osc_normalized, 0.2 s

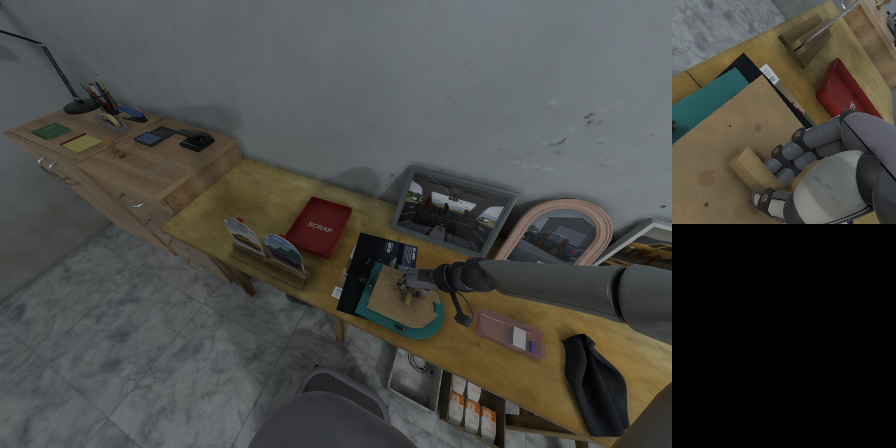R 416 -50 76, 0 0 -100, 0 100 0, 9, tips 13 27 104, 19 49 105, 6 49 105, -8 35 47. Base. Head 25 51. Camera 119 31 672, 56 27 -78, 43 -90 0

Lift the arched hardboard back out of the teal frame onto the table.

[0.040, -0.009, 0.011, 0.000, 0.000, 0.000, 1.00, 0.000, 0.000, 0.000, 0.000, 0.000, 0.000, 0.000, 0.000, 0.000, 0.000, 0.000, 0.000, 0.000, 0.000, 0.000, 0.000, 0.000]
